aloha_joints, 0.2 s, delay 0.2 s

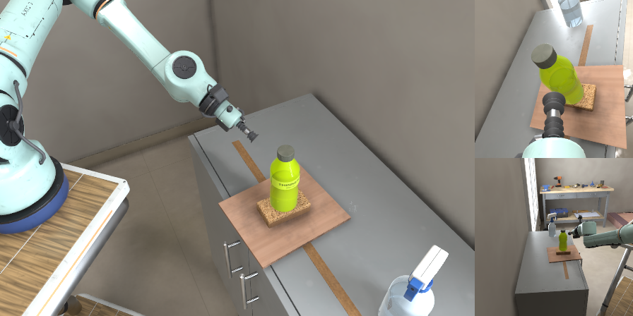R joints -19 75 -61 130 25 -4 -98, 520 -456 206, -21 -84 -50, -92 34 -18, 40. Camera -32 -651 755, 64 28 -72, 34 -94 -6
[-0.339, 1.312, -1.066, 2.269, 0.432, -0.071, -1.705, 1.00]

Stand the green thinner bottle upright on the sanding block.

[-0.443, 1.262, -1.135, 2.313, 0.405, 0.004, -1.704, 1.00]
